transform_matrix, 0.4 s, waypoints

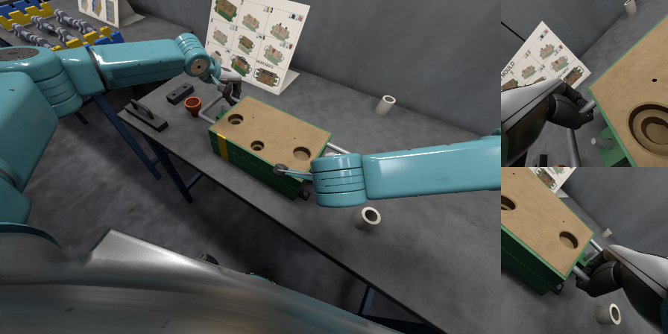R 402 -68 91, 2 0 -100, 95 -30 1, 0, tips 16 44 122, 21 54 126, 6 47 122. L 628 244 91, 2 0 -100, -95 30 -2, 0, tips 16 -44 123, 22 -53 125, 7 -47 123. Base. Camera 127 22 526, 52 17 -84, 30 -95 0
right matrix: 0.299 0.954 0.016 0.402 0.954 -0.299 0.004 -0.068 0.009 0.014 -1.000 0.091; gripper: 0.000; thumb: 0.016 0.044 0.122; index: 0.021 0.054 0.126; middle: 0.006 0.047 0.122
left matrix: -0.296 -0.955 0.021 0.628 -0.955 0.296 -0.003 0.244 -0.003 -0.021 -1.000 0.091; gripper: 0.000; thumb: 0.016 -0.044 0.123; index: 0.022 -0.053 0.125; middle: 0.007 -0.047 0.123
base: 0.000 0.000 0.000

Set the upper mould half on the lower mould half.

right matrix: 0.297 0.955 0.014 0.400 0.955 -0.297 0.001 -0.070 0.005 0.013 -1.000 0.091; thumb: 0.015 0.048 0.121; index: 0.022 0.045 0.123; middle: 0.006 0.048 0.122
left matrix: -0.295 -0.956 0.015 0.626 -0.956 0.295 0.000 0.245 -0.005 -0.014 -1.000 0.091; thumb: 0.016 -0.049 0.120; index: 0.022 -0.048 0.123; middle: 0.006 -0.046 0.123
